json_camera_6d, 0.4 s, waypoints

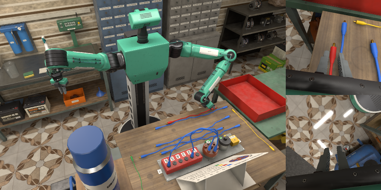R -597 -22 1421, 4 76 65, 99 7 -14, 17. L 571 92 1538, 68 36 63, 34 60 -72, 22. Base. Camera 1128, -3 -76 -65
{"right": {"position": [-0.597, -0.022, 1.421], "rotation": [0.152, -0.644, 0.750, 0.988, 0.070, -0.140], "gripper": 0.017}, "left": {"position": [0.571, 0.092, 1.538], "rotation": [0.643, -0.709, -0.288, 0.344, 0.604, -0.718], "gripper": 0.022}, "base": [0.000, 0.000, 0.000]}

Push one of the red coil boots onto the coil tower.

{"right": {"position": [-0.597, -0.021, 1.421], "rotation": [0.152, -0.644, 0.749, 0.988, 0.069, -0.141], "gripper": 0.017}, "left": {"position": [0.585, 0.104, 1.554], "rotation": [0.642, -0.711, -0.287, 0.349, 0.604, -0.717], "gripper": 0.022}, "base": [0.000, 0.000, 0.000]}
